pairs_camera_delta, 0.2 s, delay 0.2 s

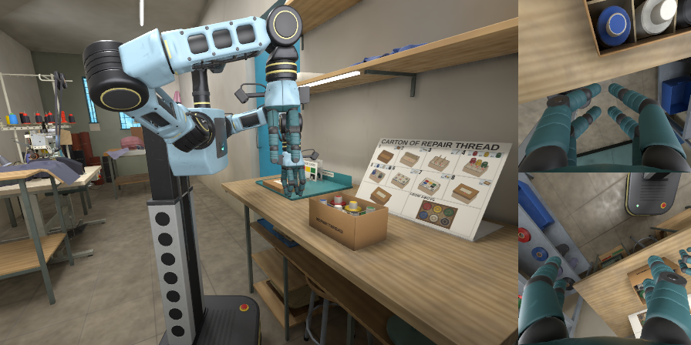R 49 -43 482, 5 98 21, 5 -21 98, 112, tips 19 -66 131, 19 66 131, -19 66 131, -19 -66 131. L 112 62 777, 5 99 10, 19 9 -98, 9, tips 19 13 131, 19 -12 131, -19 -13 131, -19 12 131. Base. Camera 354, -5 -98 -20

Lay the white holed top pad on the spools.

R: position x=+1 y=+0 z=+0 rotation rx=+0.0 ry=+0.0 rz=+0.1 | L: position x=+1 y=+0 z=+0 rotation rx=+0.0 ry=+0.0 rz=+0.1 grip=+1 thumb thumb_x=+0 thumb_y=+0 thumb_z=+0 index index_x=+0 index_y=+0 index_z=+0 middle middle_x=+0 middle_y=+0 middle_z=+0 ring ring_x=+0 ring_y=+0 ring_z=+0 | base forward=-42 left=+111 turn_left=-7.1
